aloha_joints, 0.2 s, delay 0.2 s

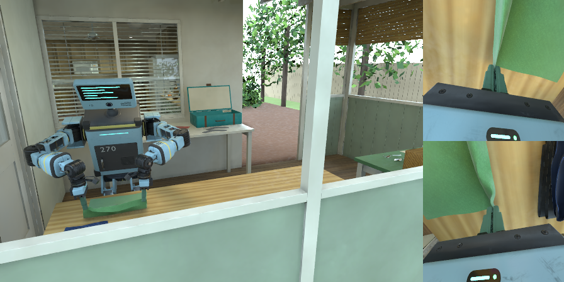R joints 109 28 -89 80 88 -83 -39, 577 -143 876, -1 8 -100, 100 1 -1, 2. L joints 114 30 -100 85 92 -76 -35, 561 143 868, 0 -9 -100, -100 -1 1, 2. Torso joints 414. Base. Camera 1955 144 1547, -93 25 -26, 27 96 -2
[1.992, 0.521, -1.737, 1.483, 1.614, -1.319, -0.605, 0.02, 1.896, 0.493, -1.559, 1.397, 1.529, -1.444, -0.677, 0.02, 0.414, 0.000, 0.000, 0.000]

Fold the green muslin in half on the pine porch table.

[2.053, 0.585, -1.754, 1.648, 1.622, -1.326, -0.506, 0.00, 1.941, 0.573, -1.556, 1.593, 1.552, -1.473, -0.569, 0.00, 0.414, 0.000, 0.000, 0.000]
